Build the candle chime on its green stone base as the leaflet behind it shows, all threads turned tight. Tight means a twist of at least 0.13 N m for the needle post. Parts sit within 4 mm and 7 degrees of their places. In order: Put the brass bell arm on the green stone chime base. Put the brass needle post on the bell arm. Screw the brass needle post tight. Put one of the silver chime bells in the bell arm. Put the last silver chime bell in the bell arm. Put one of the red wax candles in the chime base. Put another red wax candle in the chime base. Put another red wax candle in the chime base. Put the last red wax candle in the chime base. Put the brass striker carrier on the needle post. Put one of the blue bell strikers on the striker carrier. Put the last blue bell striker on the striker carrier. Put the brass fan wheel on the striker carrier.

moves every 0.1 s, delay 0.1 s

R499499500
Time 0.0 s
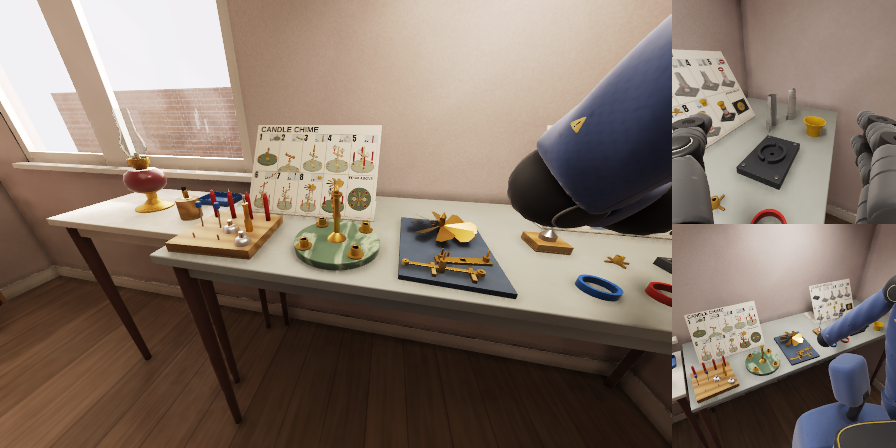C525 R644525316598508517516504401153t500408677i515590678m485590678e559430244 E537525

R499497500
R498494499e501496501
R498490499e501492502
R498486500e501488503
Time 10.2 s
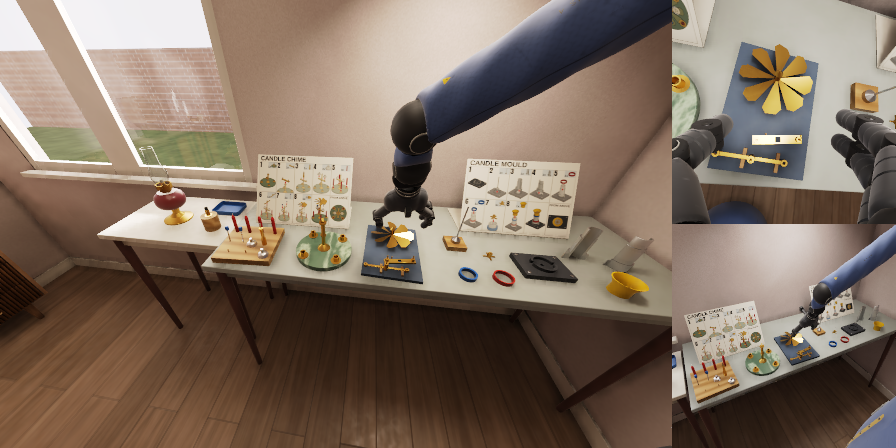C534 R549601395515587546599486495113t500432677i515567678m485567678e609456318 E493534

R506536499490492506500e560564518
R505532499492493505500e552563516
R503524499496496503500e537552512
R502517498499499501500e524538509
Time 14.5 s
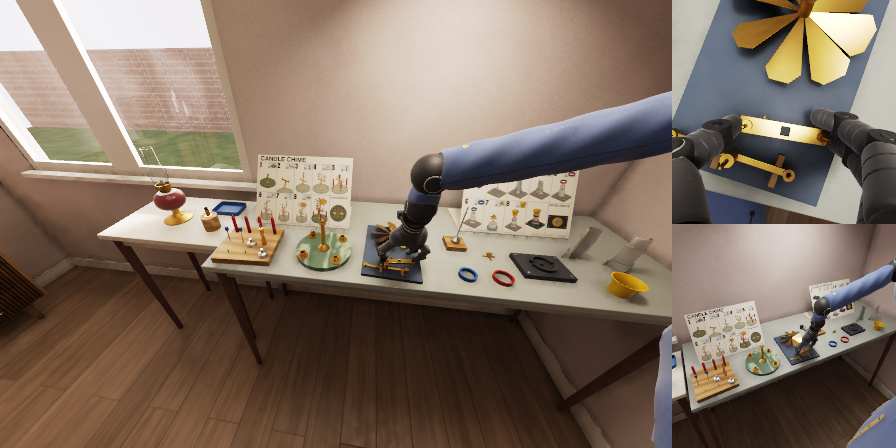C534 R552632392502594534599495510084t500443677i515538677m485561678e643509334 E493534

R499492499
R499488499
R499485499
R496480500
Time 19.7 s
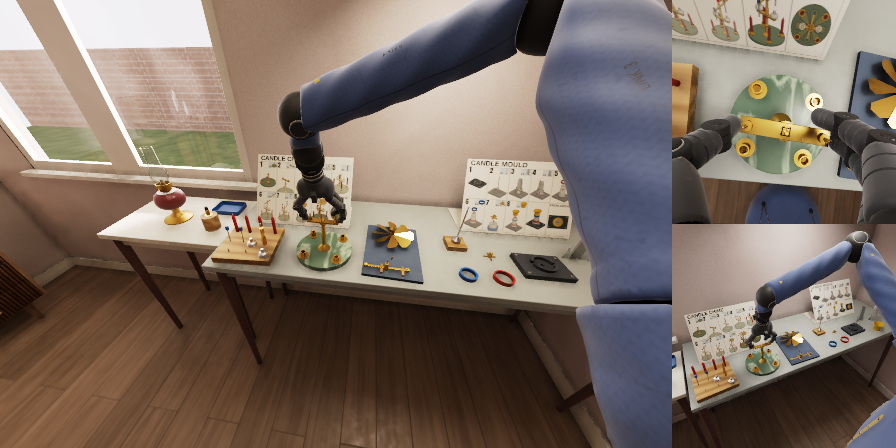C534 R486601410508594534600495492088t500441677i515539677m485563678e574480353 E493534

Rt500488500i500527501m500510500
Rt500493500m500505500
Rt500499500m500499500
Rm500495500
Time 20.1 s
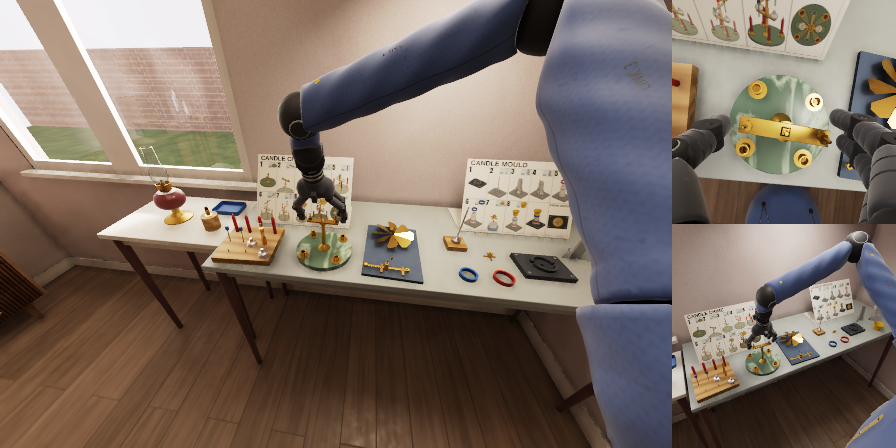C534 R486601410508594534600495492116t500430677i515563678m485573678e574480353 E493534

hold
hold
R500494499
R500488499
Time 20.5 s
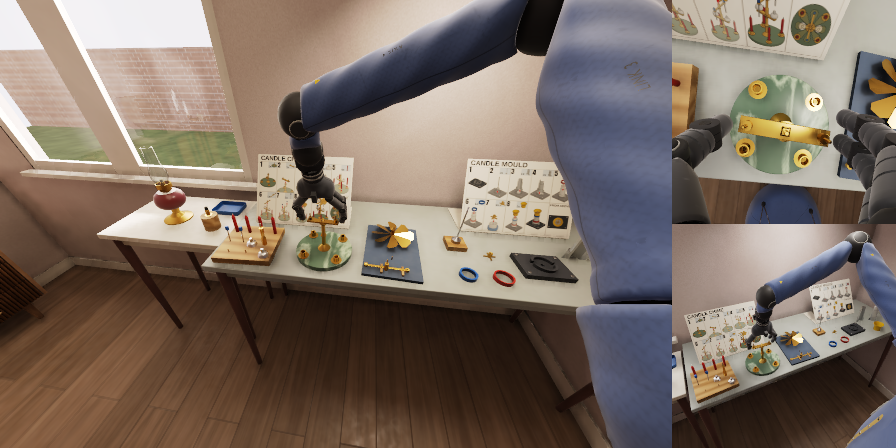C534 R486601410508594534600495492114t500431677i515567678m485568678e574480353 E493534

R499483498
R499480498
R499480499e499491494
R499483500
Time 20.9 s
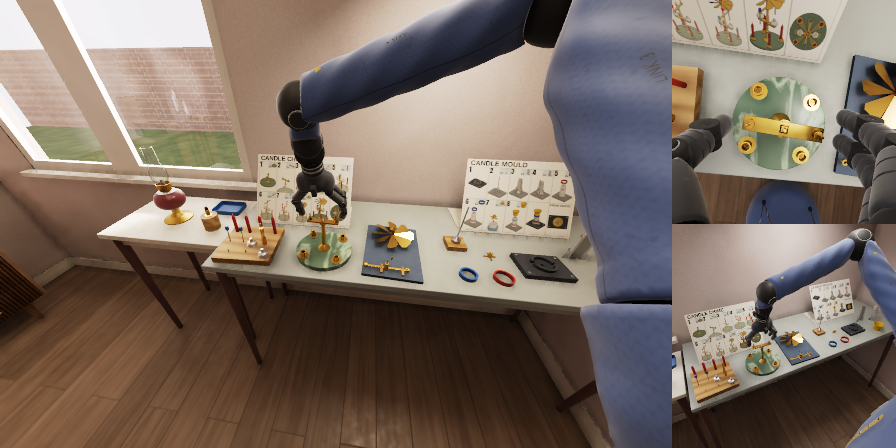C534 R486595410507594534600495492114t500431677i515567678m485568678e575477351 E493534

R499490499
R499496499
hold
hold
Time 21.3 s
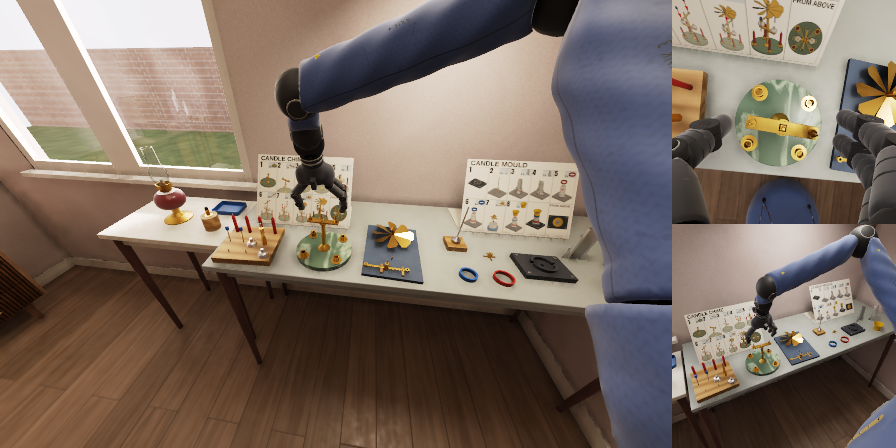C534 R486591410507594534600495492114t500431677i515567678m485568678e575474349 E493534

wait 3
R500498498
hold
R499499498
hold
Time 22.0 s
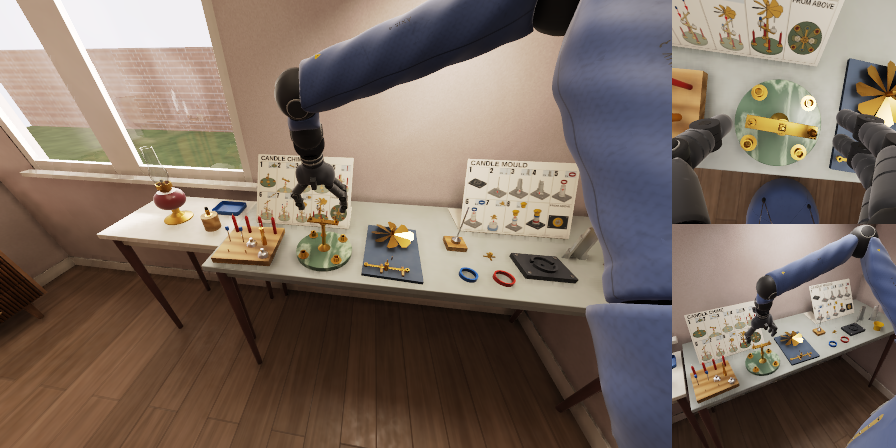C534 R486591410508594534600495492114t500431677i515567678m485568678e575474349 E493534

hold
R493494500499498499500t500507500i500492500m500492500
R485489500498495498500t500511500i500488500m500488500
R475490500497488497500t500511500i500488500m500488500
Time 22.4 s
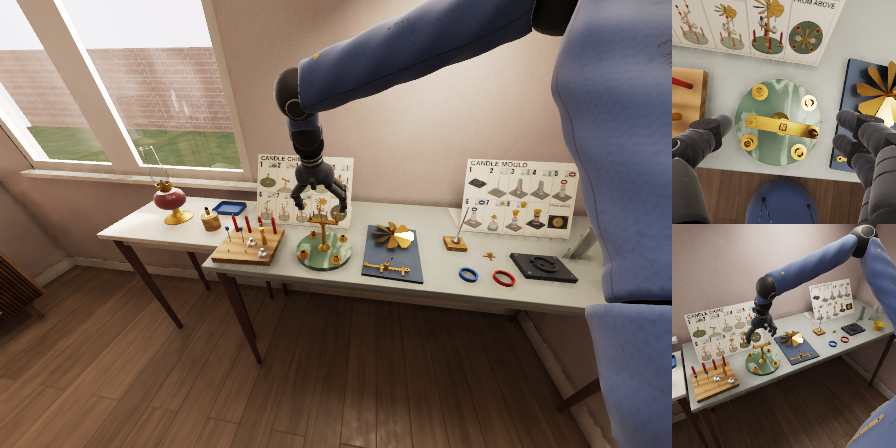C534 R485590410508594534600494494112t500432677i515566678m485567678e574474349 E493534

R467494501496479495500t500507500i500488500m500488500
R461500501494472494500t500504500i500488500m500488500e468500503
R458504502494467493500t500504500i500488500m500488500
R458506502494464494500t500506500i500488500m500488500
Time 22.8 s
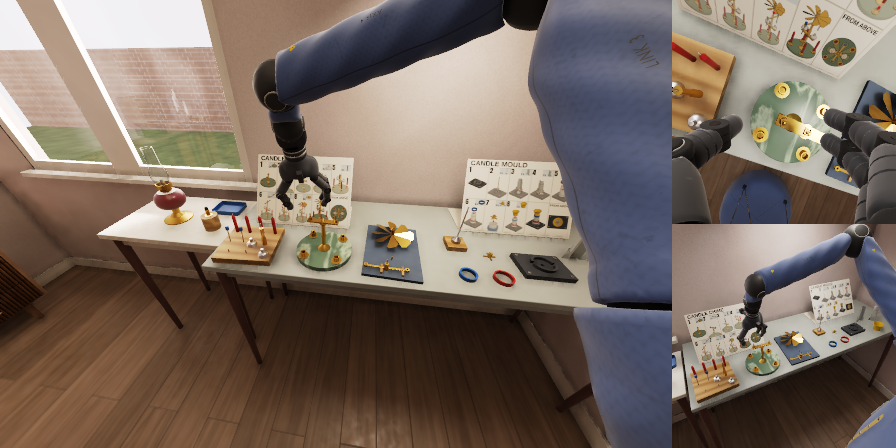C534 R472588411505596529596488523086t500443677i515551678m485552678e562473350 E493534

R459509501494464495500t500508500i500488500m500488500
R461511501494464495500t500511500i500488500m500488500
R460513501495463496500t500512500i500488500m500488500
R460516502496463497500t500512500i500488500m500488500
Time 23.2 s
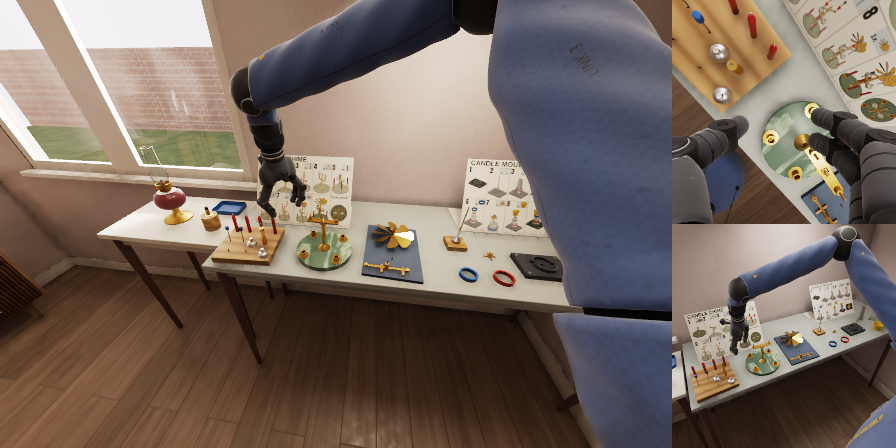C534 R454593412501598521568484571064t500451677i515537678m485538678e547474351 E493534

R462518501496465498500t500512500i500489500m500488500
R467517501497470499500t500512500i500495500m500495500
R473517501498476499500t500513500i500496500m500495500
R480515500499484500500t500502500
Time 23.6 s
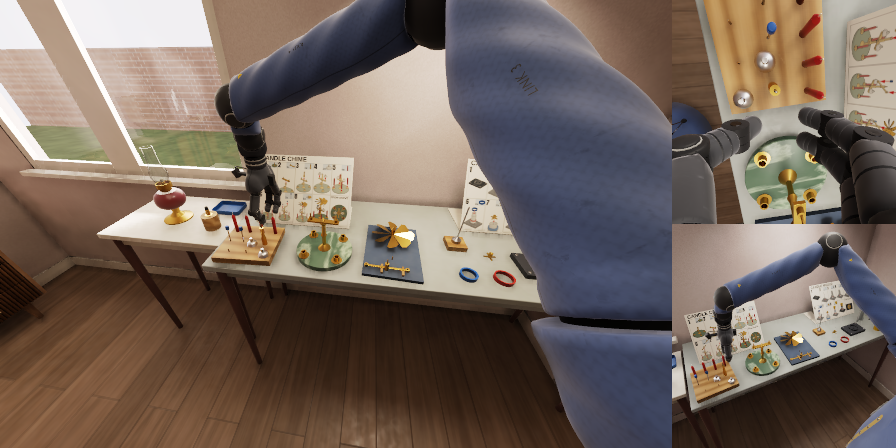C534 R438601413496599514523487597036t500466677i515524678m485525678e533479352 E493534

R486511499500492501500t500504498i500494498m500493498
R493505499500497501500t500502500i500499500m500499500
Rt500508498i500497499m500497499
Rt500512497i500494498m500495498
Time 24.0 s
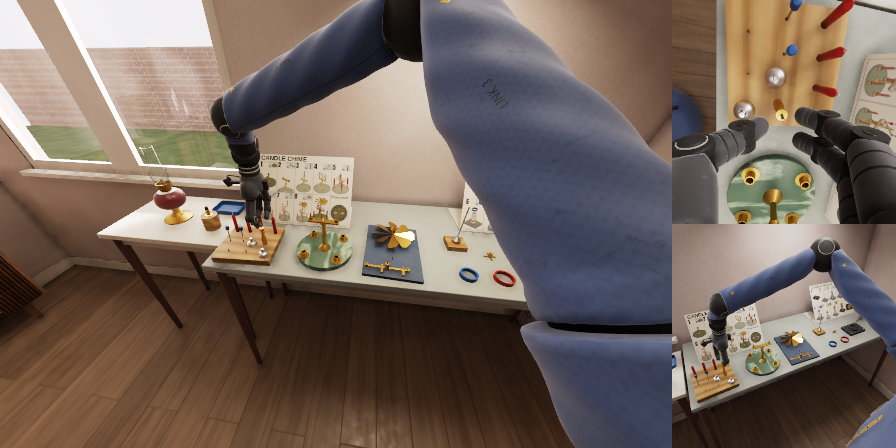C535 R432606413494599512507489599026t500473676i515520677m485520677e528482353 E493534

Rt500499500i500501500m500501500
R500500499t500498501i500503501m500503501
R500505499t500496502i500505502
R501512499t500499501
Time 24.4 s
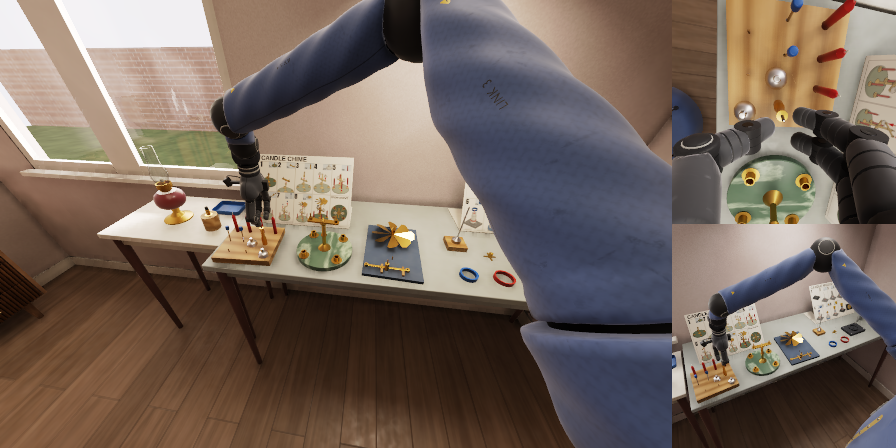C534 R431606413494599512507489599021t500477675i515520677m485520677e528482354 E493534

R502517499
R503519499
R502517498
R500514498
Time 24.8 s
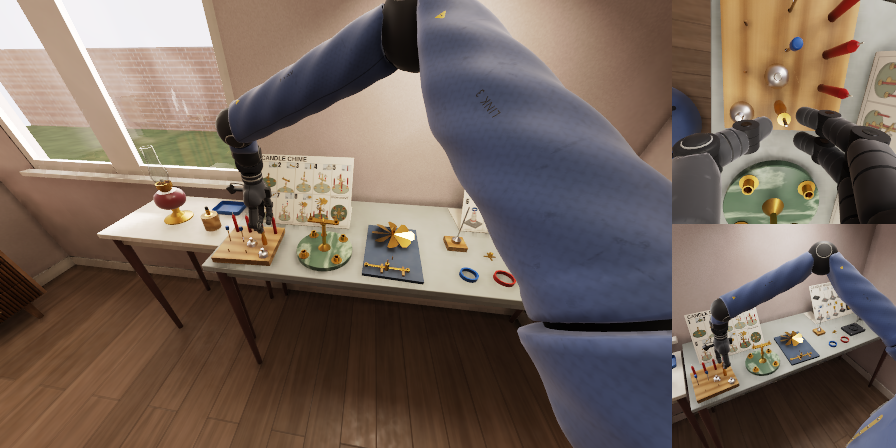C535 R433613413494599511507489599024t500476676i515522678m485522678e528486356 E493534

R499512499
R499510499
R500505499
hold
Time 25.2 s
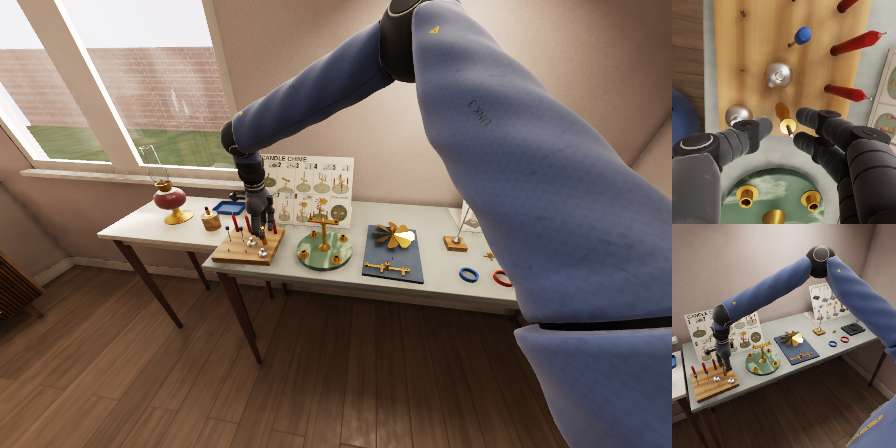C535 R433619413494599512507489599024t500476676i515522678m485522678e528489358 E493534

hold
hold
Rt500504500i500495500m500496500
hold
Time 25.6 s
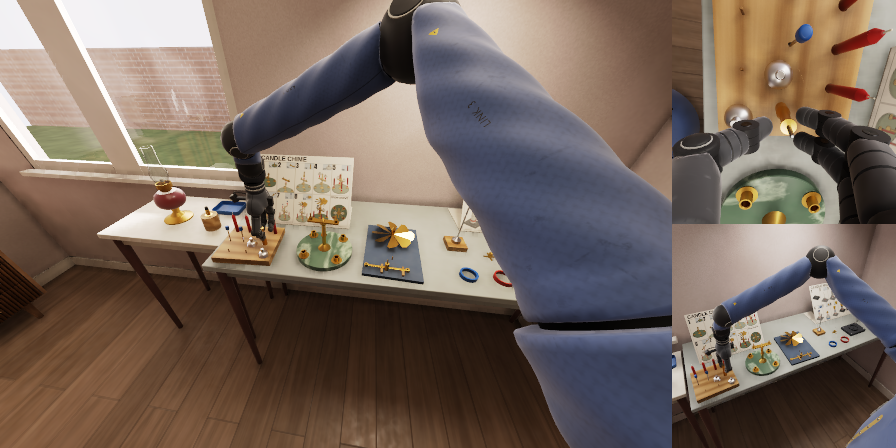C534 R433620413494599512507489599024t500476676i515522678m485522678e528489358 E493534

Rt500504500i500495500m500496500
Rt500504500i500495500m500496500
Rt500504500i500495500m500496500
Rt500504500i500495500m500496500
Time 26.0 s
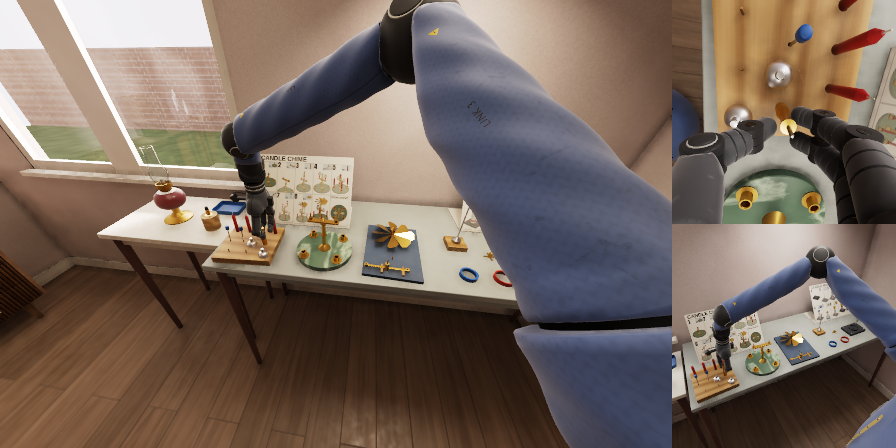C535 R433620413494599512507489599013t500481676i515516678m485517678e528489358 E493534

Rt500504500i500494500m500496500
Rt500504500i500494500m500496500
Rt500499500i500499499m500496500
Rt500499500i500500499m500496500
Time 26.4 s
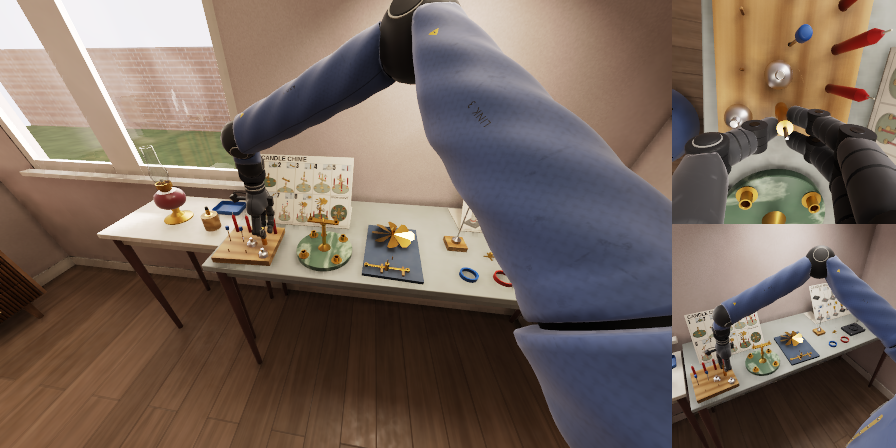C534 R433620413494599512507489599006t500485677i515512679m485512678e528489358 E493534

Rm500495500
Rt500501500i500498500m500501500
Rt500506498i500494498m500497499
Rt500512495i500490496m500494496
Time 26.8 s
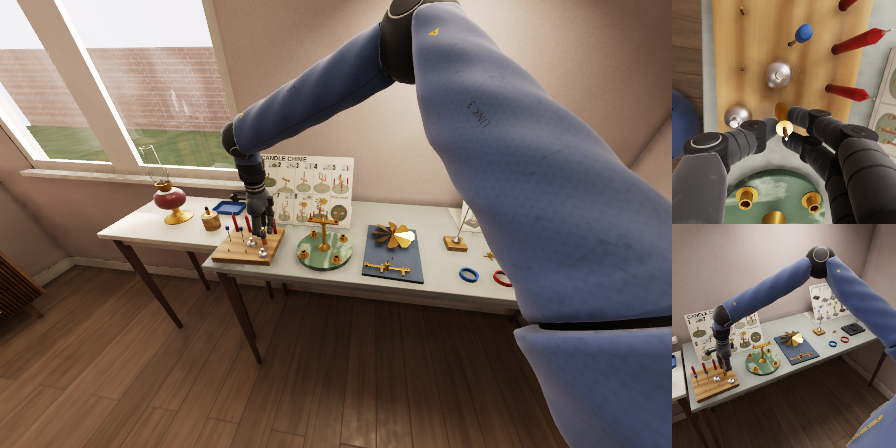C535 R433620413494599512507489599005t500484677i515512678m485509678e528489358 E493534

Rt500514494i500488495m500491496
Ri500488495
Ri500486494
hold
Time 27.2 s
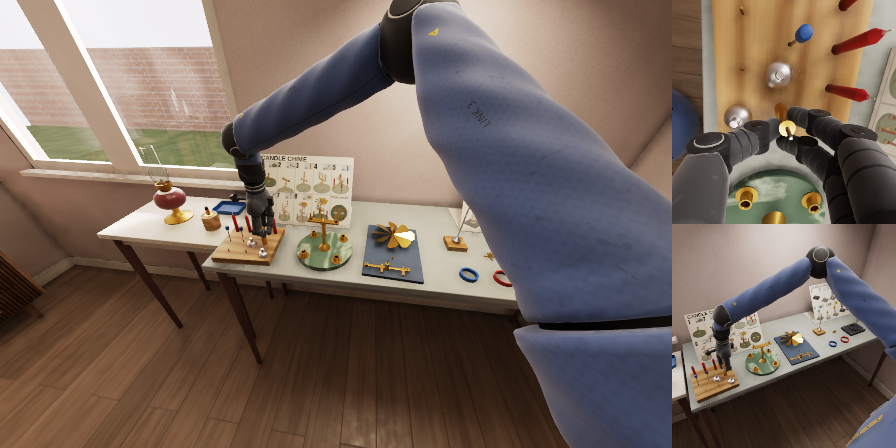C535 R433620413494599512507489599000t500487675i515512678m485502674e528489358 E493534

Rm500498499
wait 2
R499494499
R499490499
R499486499
R500482499
